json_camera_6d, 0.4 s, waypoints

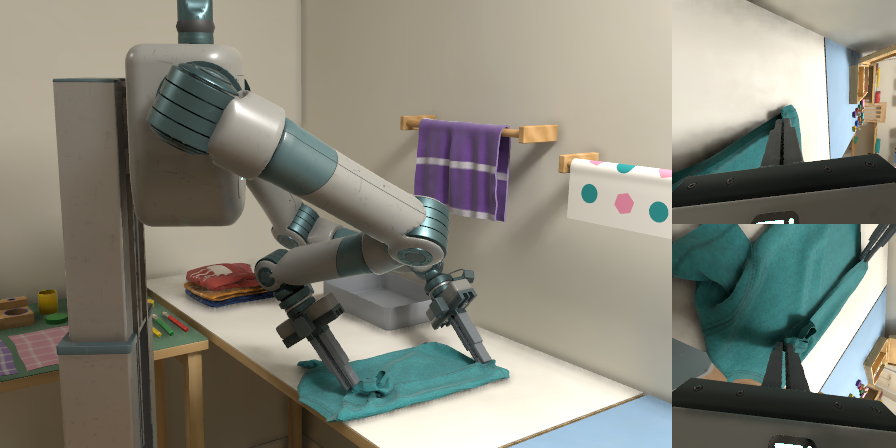R 26 307 1469, 55 83 -3, 76 -52 -39, 7. L 314 289 1608, 42 78 -47, 37 -62 -69, 2. Base. Camera 631, 1 -98 -20
{"right": {"position": [0.026, 0.307, 1.469], "rotation": [0.340, -0.186, 0.922, 0.763, -0.518, -0.387], "gripper": 0.007}, "left": {"position": [0.314, 0.289, 1.608], "rotation": [0.827, -0.113, 0.550, 0.375, -0.619, -0.691], "gripper": 0.002}, "base": [0.000, 0.000, 0.000]}

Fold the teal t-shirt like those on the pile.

{"right": {"position": [0.026, 0.303, 1.470], "rotation": [0.340, -0.184, 0.922, 0.764, -0.518, -0.385], "gripper": 0.022}, "left": {"position": [0.314, 0.289, 1.608], "rotation": [0.827, -0.113, 0.551, 0.375, -0.619, -0.690], "gripper": 0.000}, "base": [0.000, 0.000, 0.000]}
